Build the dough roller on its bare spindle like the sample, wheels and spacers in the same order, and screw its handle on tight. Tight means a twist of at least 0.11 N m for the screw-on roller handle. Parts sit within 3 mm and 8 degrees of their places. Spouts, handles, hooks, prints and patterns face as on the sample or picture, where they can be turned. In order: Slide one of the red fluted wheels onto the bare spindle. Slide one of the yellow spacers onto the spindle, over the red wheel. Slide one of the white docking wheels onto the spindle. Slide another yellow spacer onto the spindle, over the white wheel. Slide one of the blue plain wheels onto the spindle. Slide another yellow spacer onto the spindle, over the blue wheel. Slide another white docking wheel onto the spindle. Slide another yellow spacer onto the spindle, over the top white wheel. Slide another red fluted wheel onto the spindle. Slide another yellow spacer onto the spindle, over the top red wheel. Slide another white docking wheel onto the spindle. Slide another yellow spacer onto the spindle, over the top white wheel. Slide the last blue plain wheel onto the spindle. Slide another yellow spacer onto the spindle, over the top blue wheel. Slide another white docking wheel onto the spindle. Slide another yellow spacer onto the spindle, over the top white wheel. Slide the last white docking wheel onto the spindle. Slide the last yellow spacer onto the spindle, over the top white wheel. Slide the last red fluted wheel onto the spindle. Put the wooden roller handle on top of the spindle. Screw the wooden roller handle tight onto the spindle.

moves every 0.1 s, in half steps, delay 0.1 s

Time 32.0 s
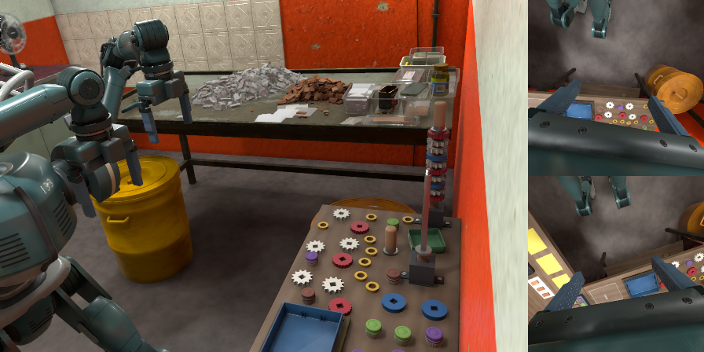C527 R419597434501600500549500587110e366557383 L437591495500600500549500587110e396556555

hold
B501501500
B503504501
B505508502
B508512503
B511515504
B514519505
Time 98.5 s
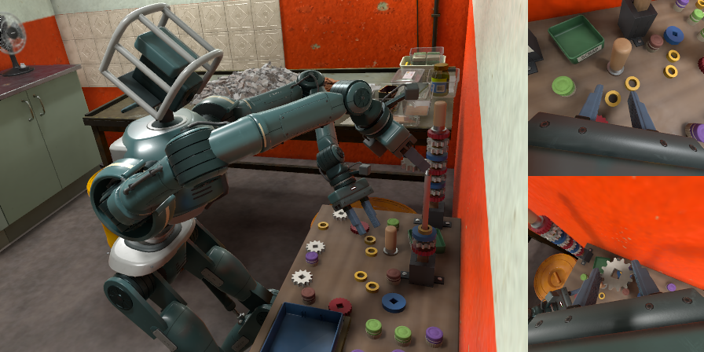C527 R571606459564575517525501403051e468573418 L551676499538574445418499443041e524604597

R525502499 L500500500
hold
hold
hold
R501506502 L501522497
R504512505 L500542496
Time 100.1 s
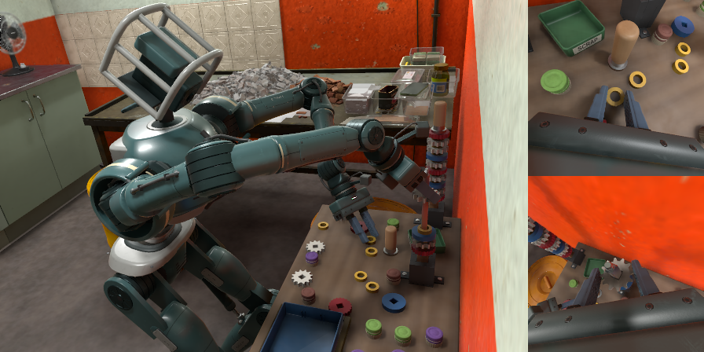C527 R575630460565574516524500403051e473582417 L551684498538574445418500443027e525609595

R498570501
R498550501
R497530499
R500514500500500500513
R500506500
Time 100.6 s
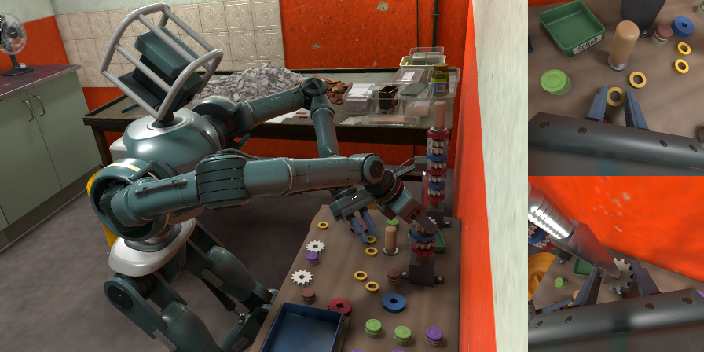C527 R575644460565574516523500403051e475586416 L551684498538574445418500443027e525609595

hold
hold
hold
hold
hold
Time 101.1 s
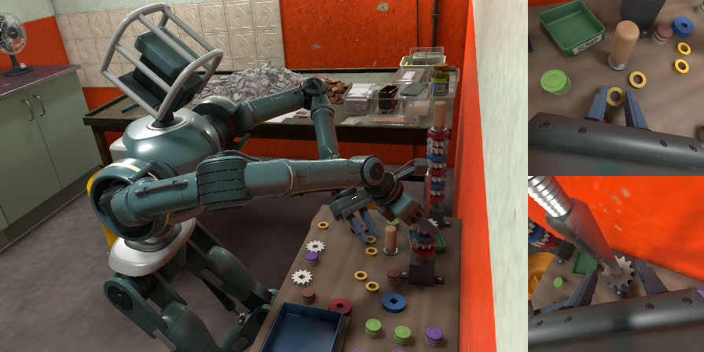C527 R575645460565575516523500403064e475586416 L551684498538574445418500443027e525609595

hold
R479498495 L500482500
R457496489500498500500 L499462498
R437496481500492500500 L502440493e495456498
R423506478499486503500e446482450 L508424486e495442491
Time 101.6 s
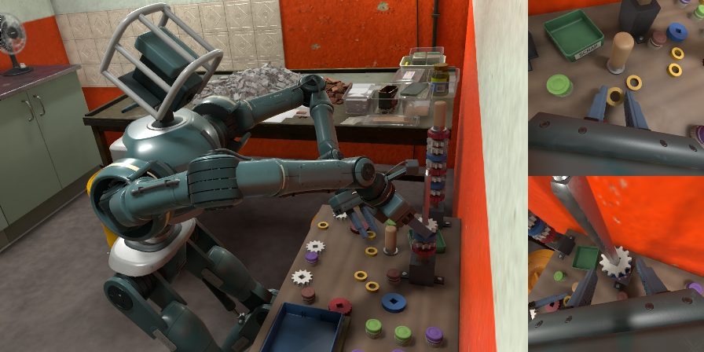C527 R567644458564575517526500403064e469583411 L552676497538574445418499443027e525604596

R419520473500478504500e445500442 L513412478502498499500e494440485
R423530474500470504500 L515408473502496499500e495442481
R432540475500468504500 L518408469500496500500e493446477
R438542477498468505500 L520406469500496500500e493450475
R439544476498466505500 L519406467500496500500e494454472
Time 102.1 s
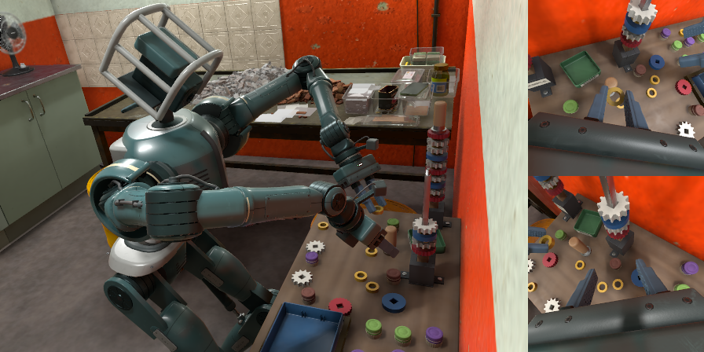C527 R547653450555577532550500413064e455588395 L556650490540574446420500441027e523588591

R443544475498466505500 L519408467500496500500e493456471
R442548473498466505500 L519408467500494500500
R441550474497466503500 L519406467500494500500
R441550475497470503500 L521408464500496500500
R446550476497474503500 L522410462500496500500
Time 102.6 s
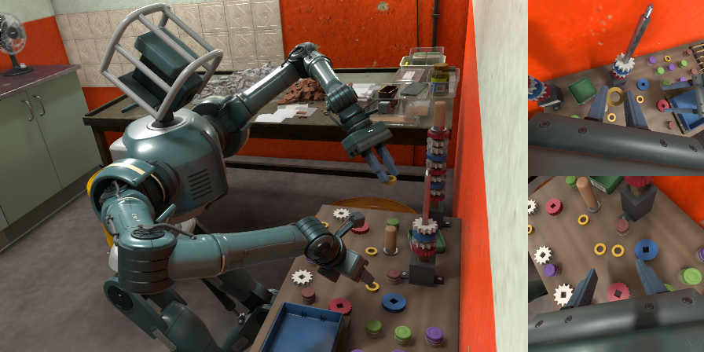C527 R531666443540580544574500433064e444602385 L562625480542575448422500437027e521578582

R461546483498482501500 L527418453499496498500
R479536491500492500500 L534428442499496498500
R492520497 L541454435500496500500
L543476432
L534492444497498499500
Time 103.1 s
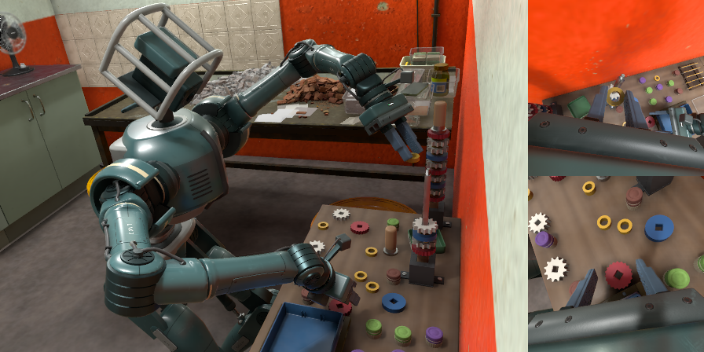C527 R525674440536581547579500439064e440607383 L572609465543575450424500435027e522575562

R500500500 L524500461
L514502482
Le498496490
hold
hold
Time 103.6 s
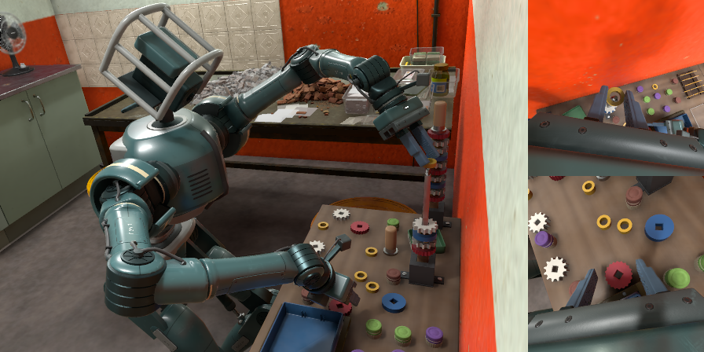C527 R525674440536581547579500439064e440607383 L575609459544574449425500434027e522575556

R500522500500506500500 L499506496
R501544502498514501500 L498512494
R499538503 L498520494
R500518500500504500480 L499526498
R499508498 L500530500
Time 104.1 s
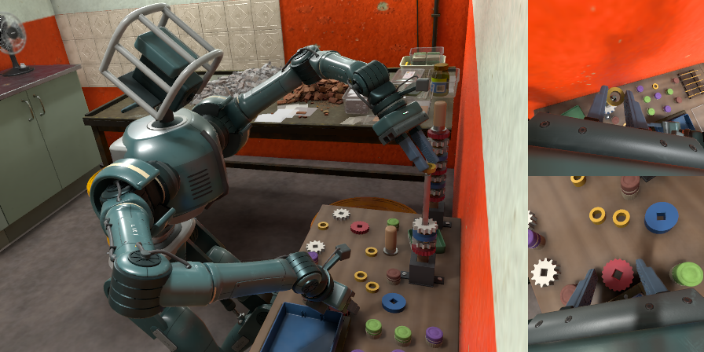C527 R525681440539581544575500434059e442608383 L575613458544574449425500434027e523576556

L501538502501500502500
L502554499
L502572499
R500500500500500500494 L502590499
L503596501
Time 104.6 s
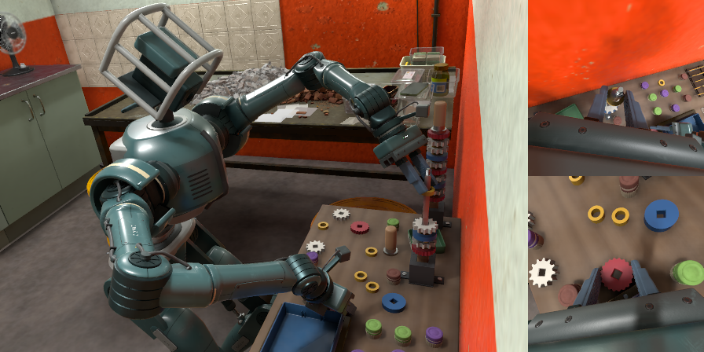C527 R525681440539581544575500434049e442608383 L575633458544575450425500434027e526582556

L500582500e509522495
Re500494500 L500562500
L500536500
L500520500500500500515
L500508500
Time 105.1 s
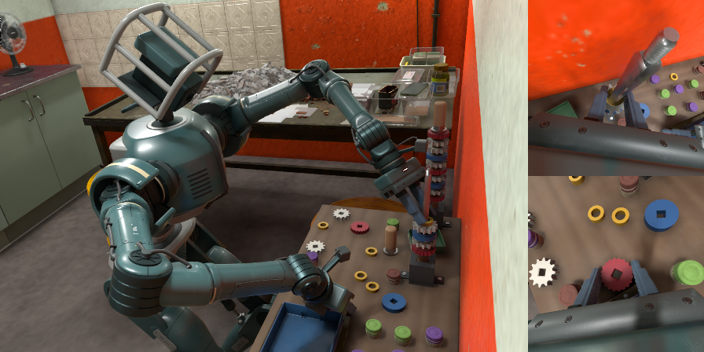C527 R525681440539581544575500434049e442608384 L575645458544574449425500434027e527586555

hold
hold
hold
hold
hold
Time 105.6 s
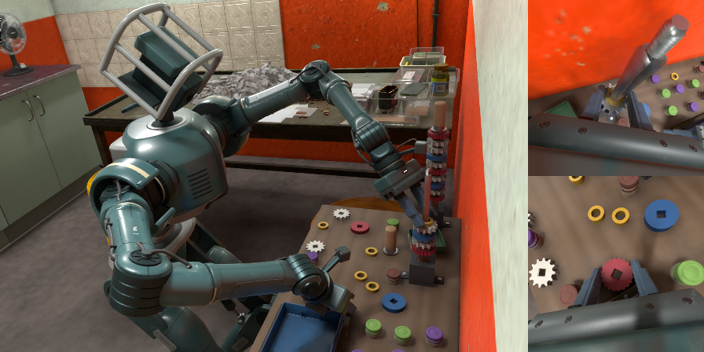C527 R525681440539581544575500434049e442608384 L575645458544574450425500434042e527587555

hold
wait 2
R500482500 L487496516
R503462501 L472492532500498500500
R510438505 L457490551502494499500
R520422507 L447494563503490501500
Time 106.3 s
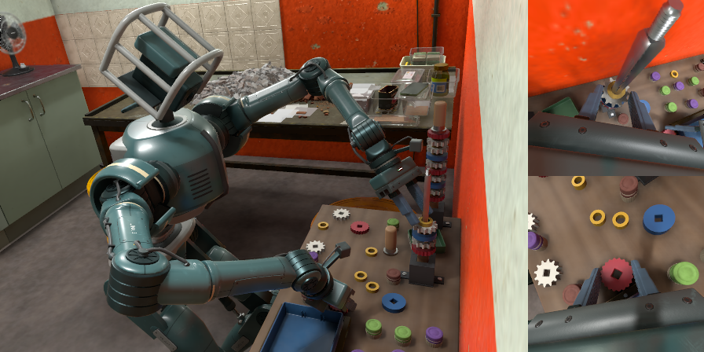C527 R525676440539581544575500434049e441605383 L571644463544574450425500433042e526583562

R532410511500498500500e516460513 L441504570503482503500
R541406517500500500500 L439518570504476505500
R546406519500506500500 L445540564504470505500
R547406516500510500500 L454562554504468505500
R549406516500516500500 L468580540505468507500e511516479
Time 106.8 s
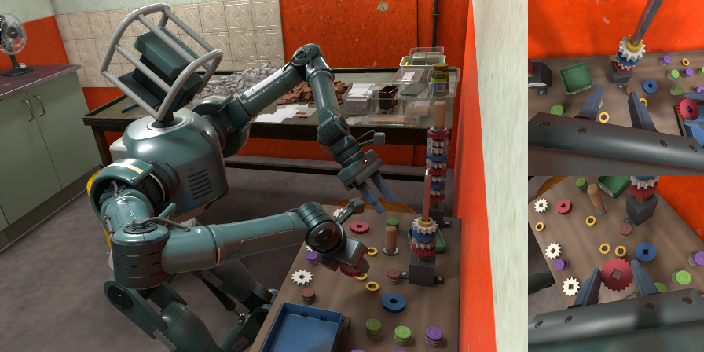C527 R535651444540581543573500432049e447594388 L555649481551577462441500419042e524579571

R549408516500522500500 L480590527505468507500e517526461
R549408516500526500500 L488590513502472506500e520538456
R549408516499528498500 L494582507502478506500e519544461
R550408517497530499500 L499564503501486504500e514538469
R552408519498530501500 L500544500501494502500e508526482
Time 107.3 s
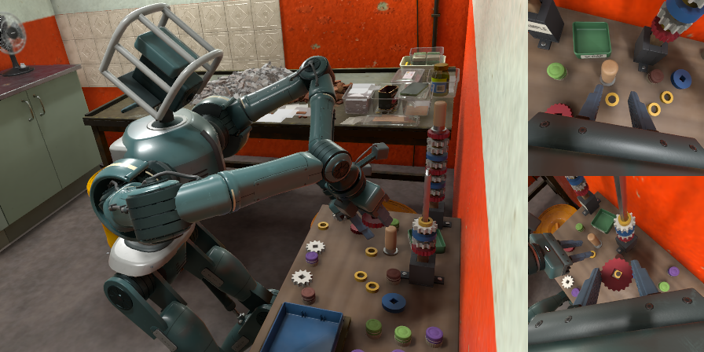C527 R548625449549581533556500417049e454579399 L551672486555581478463500407042e528588561

R562416521500528500500 L500522500500498500500
R571430524499526498500 L500506500
R577452528499522498500 L500500500
R578472530499518498500
R565492524499512498500
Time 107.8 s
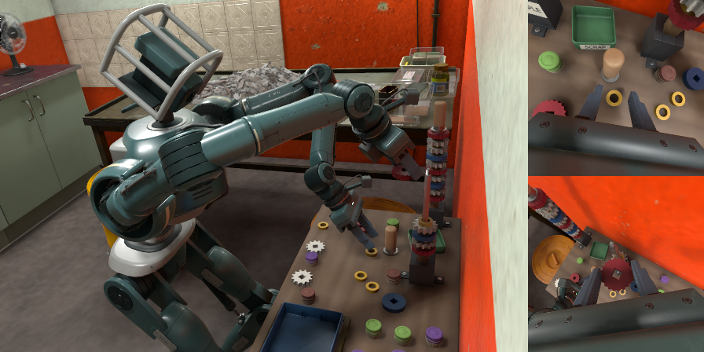C527 R566606456554581520535500406049e469573420 L551677486555581479465500406042e529590560

R547500516
R524502506
R507502502
hold
hold
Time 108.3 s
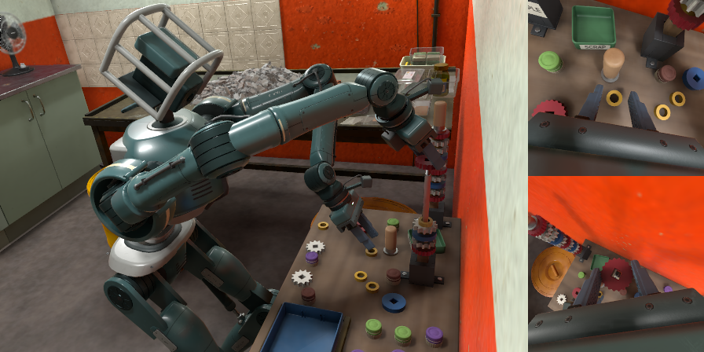C527 R575606459556581518531500405049e474575426 L551677486555581479464500407042e529590560

R498504501500502500500 L499522498
R499510503 L500542496
R501518502 L500538496
R500526500 L499520498500500500482
R498530501 L498508501
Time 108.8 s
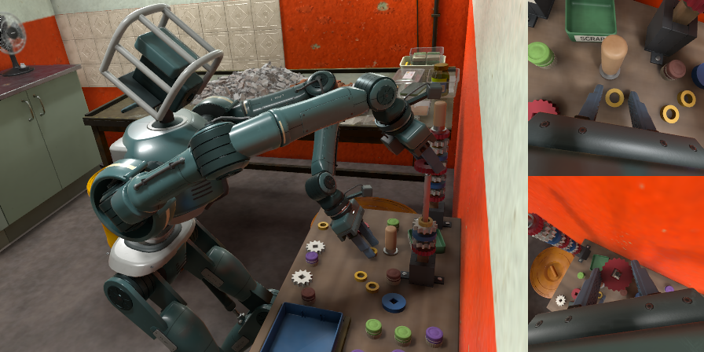C527 R575610460556581518530500405049e474575425 L551683486555581479464500407037e530595558

R498534501e500502494
R500550500
R499568498 L500502500
R499586498 L500502500500500500494
R498592501
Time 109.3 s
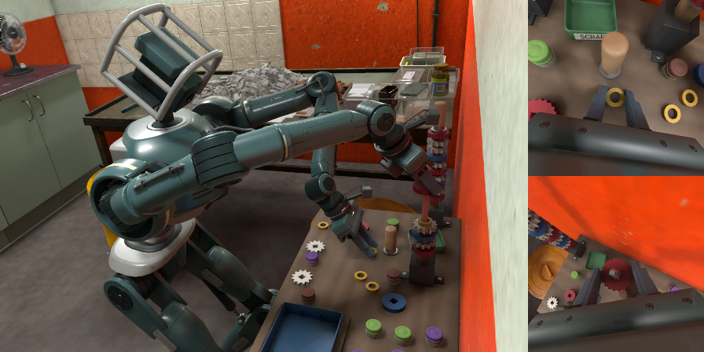C527 R575626460556581518530500405049e474579421 L551684486555581479464500407029e530596558

R498580501
R499558498
R499536498
R500518500501500502513
hold
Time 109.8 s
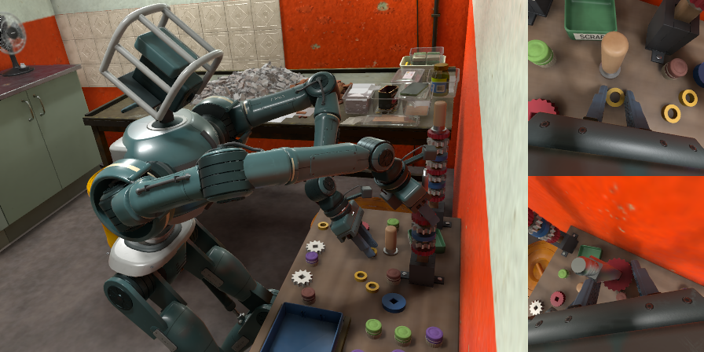C527 R575640460556581518530500405051e476584419 L551684486555581479464500407029e530596558

hold
hold
R500500500
hold
hold
hold
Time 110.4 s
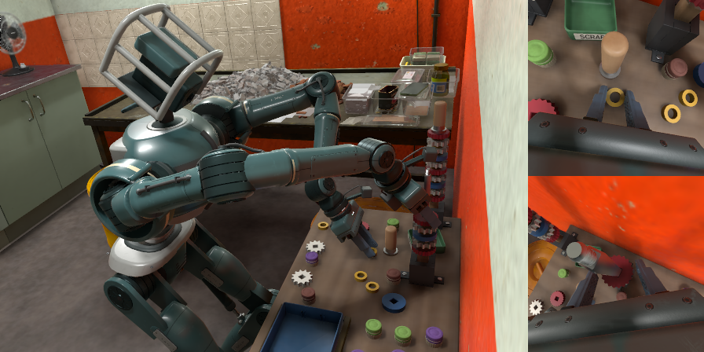C527 R574640460555581518530501405062e476584419 L551684486555581479464500407029e530596558

R478496493
R452494486
R428500485500496500500
R412510489500490500503e442470449
R403526499500482500500e442480449
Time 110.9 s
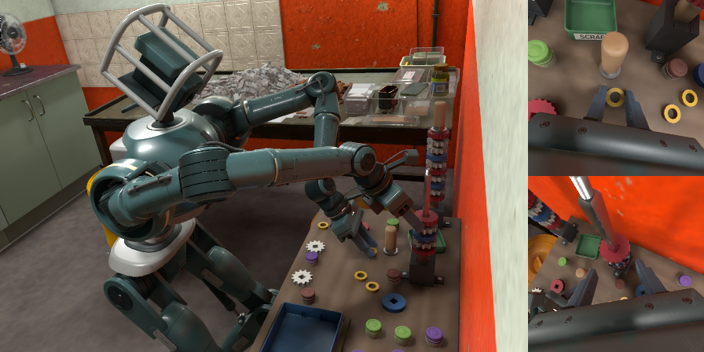C527 R560640457555581520534500406065e466578410 L551684486555581479464500407029e530596558

R401540510501476502500e447496452
R401550516501472502500e455508455
R405554519501470502500
R406556523501468502500
R406558523501468502500e468542455
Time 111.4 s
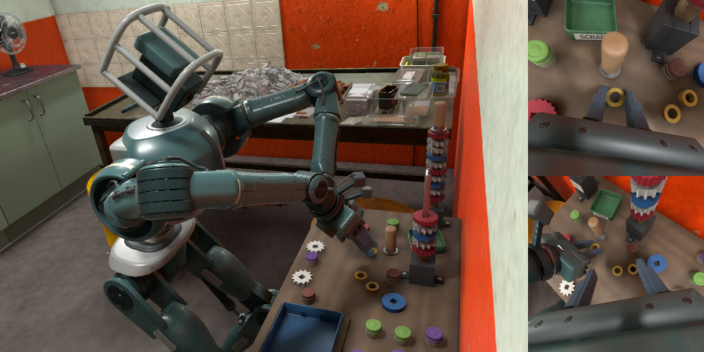C527 R533654461548581533557500418065e453580398 L551684486555581479464500407029e530596558

R405556521500470500500e468550455
R405556521500472500500e468556456 L500498500
R414554520501476502500e474552465 L500484500
R424554519501480502500e478556470 L500462500
R447546514501486502500e487548482 L491436504e487454516
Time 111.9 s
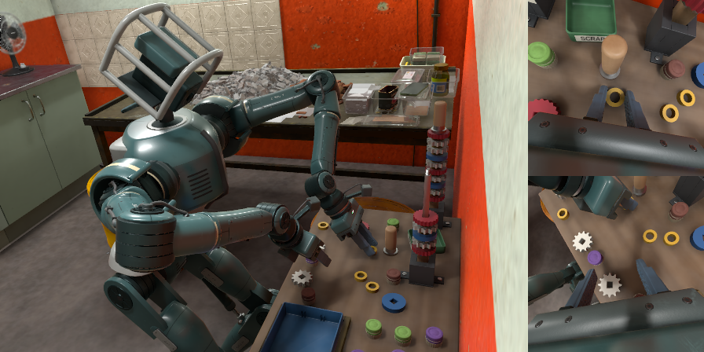C527 R509669466539581544575500434065e445595387 L550680486555581479464500407029e530593559

R471538507e496530491 L481418507e481442522
R486520503500498500500e501512497 L470410511e477440528
Re500502500 L463406514e474440532
R500500500 L471402507502502499500e473444530
L489398494503506501500e471450526
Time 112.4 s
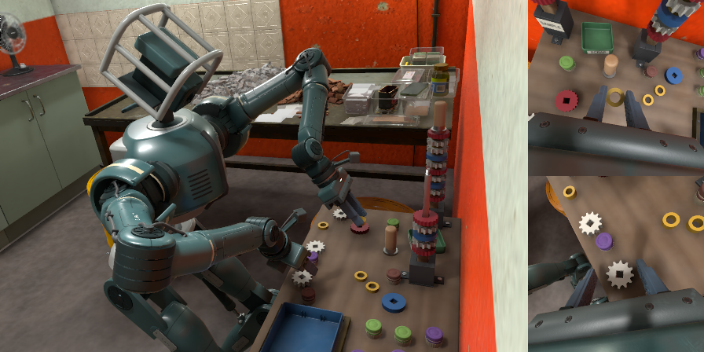C527 R505674467537581545577500436065e445599386 L543655488555581479464500407029e523577567

L512400480501510502500e476462520
L530404471500512500500e482472513
L540408465500512500500
L544410459500514500500
L546412459499516498500
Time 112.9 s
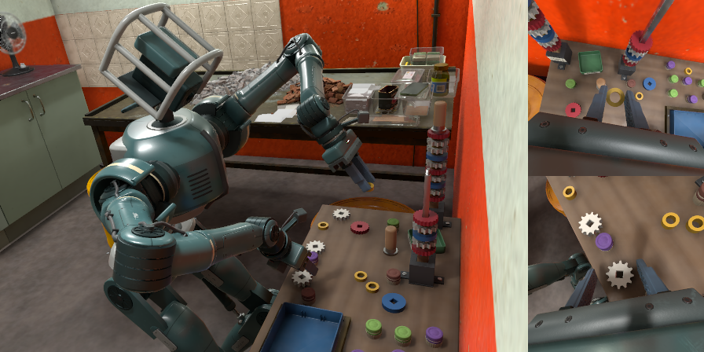C527 R505674467537581545577500436065e445599386 L551628480551581473454500411029e519570569

L548416458499516498500
L555422453500514500500
L561436447500514500500
L566458443499512498500
L566478443497510499500
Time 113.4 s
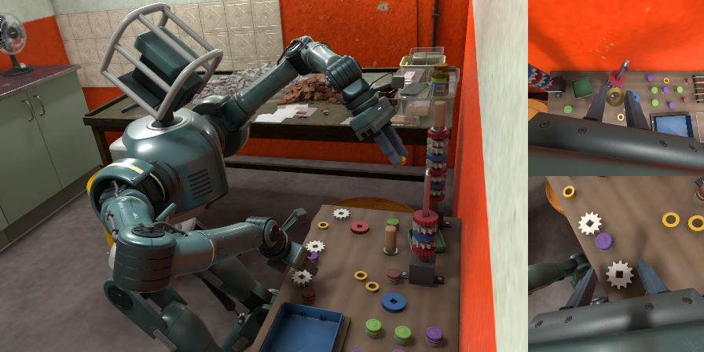C527 R505674467537581545577500436065e445599386 L567610467547582467443500418029e520571557

L553492454
L537500469499502498500
R500500500 L520502484
L507502495
hold
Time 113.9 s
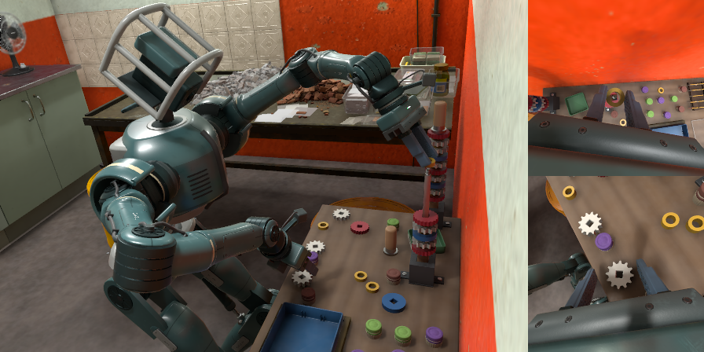C527 R505674467537581545577500436065e445599386 L576609459547581465440500420029e521575547

hold
R500522500 L500506496
R500542500 L500512494
R500536500 L500520494
R500520500500500500481 L499522498
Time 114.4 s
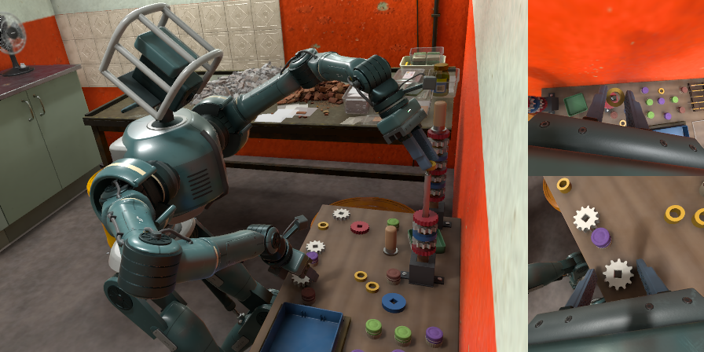C527 R506680467537581545577500436065e447603386 L575612458547581465440500420029e521576546

L500526500
R502502499 L500532500
L500546500e505508507
R500500500 L500562500
R500500500500500500495 L500576500
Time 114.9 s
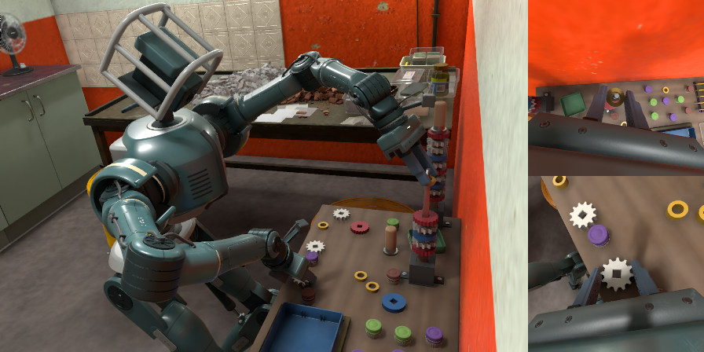C527 R506681467537581545577500436050e447604386 L575623458547581465440500420029e523579548

R500500500 L503584501
L500572500
L500554500
L500532500
L500516500500500500513
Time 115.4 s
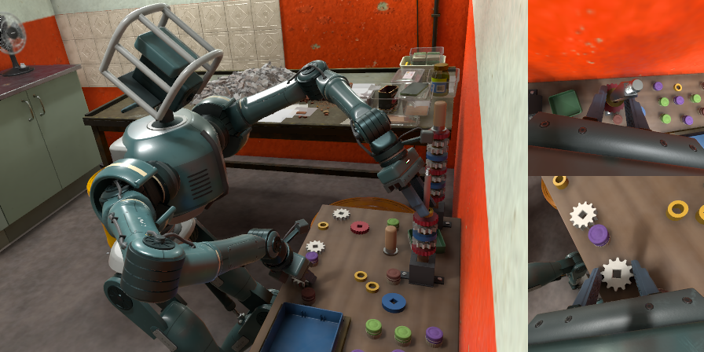C527 R506681467537581545577500436050e447604386 L575640458547581465440500420029e526585548

L500506500
hold
hold
hold
hold
R500482500 L482498515
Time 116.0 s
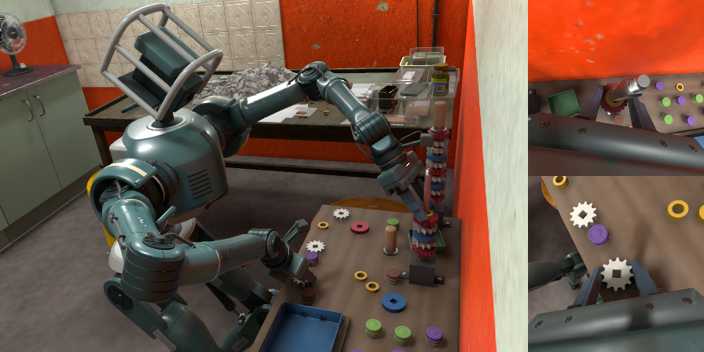C527 R506681467537581545577500436050e447604386 L575640458547581465440500420042e526585548

R504462500e488494496 L462496530
R515440501500506500500 L445500547500504500500
R528428496500512500500 L435506559501510502500
R545418494500518500500 L433520571503518503500e495486583
R557414493500524500500 L432532575503524503500e494496586
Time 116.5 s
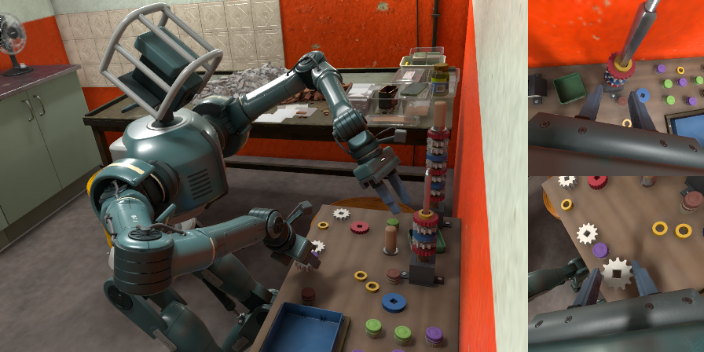C527 R513662466542581541570500428050e445597386 L559643474543582461432500426042e525580565

R564416493500528500500 L437542576503526503500e493510588
R565418492499532498500 L439550577505528502500e493522588
R565418492497534499500 L441552576505532502500e490528585
R565418490498536501500 L441552576506532504500e486530587
R563422491500536500500 L441550576506532504500e480532583
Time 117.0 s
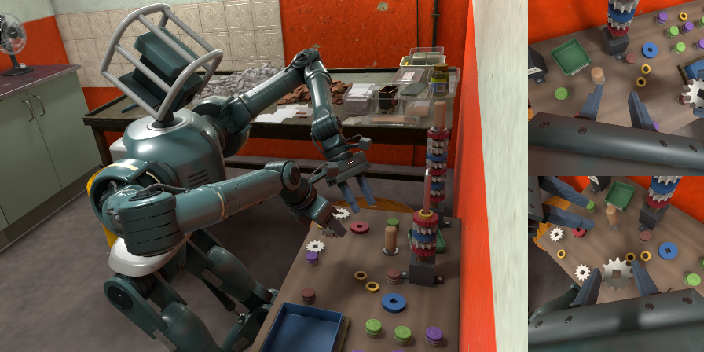C527 R529641464551581527547500412050e451584394 L543655493530584454416500446042e522586589

R563422491499536498500 L443552575505530502500e475534580
R563420491499536498500 L441552576503530503500e470542578
R565418492499536498500 L441552574503528503500e466558579
R567420489498534501500 L447552569505524502500e464562574
R569422489498534501500 L455550560504518500500e462560564
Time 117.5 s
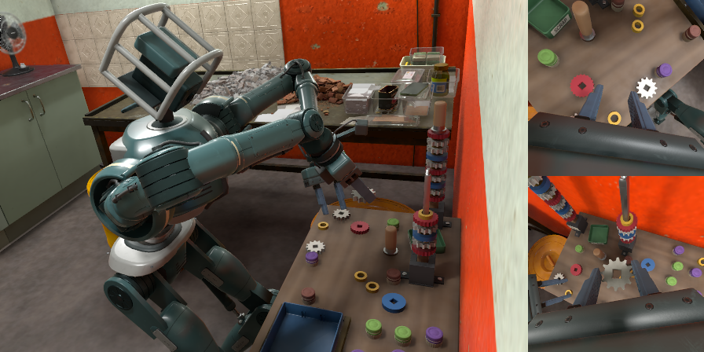C527 R546619462557581509515500401050e458573407 L527669513515586451405500470042e514599612

R576430490499532498500 L467544543503510501500e472544539
R584442489499528498500 L481536524501506502500
R587462488499522498500 L494520511
R586480489499518498500 L499508503
R569494491
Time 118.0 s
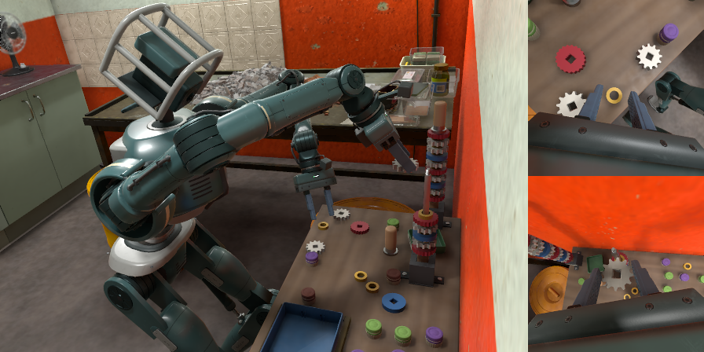C527 R568606459557582495490500400050e471571426 L522677520512587451403500476042e509606618

R548502492
R524502495
R507500497499500498500
hold
hold
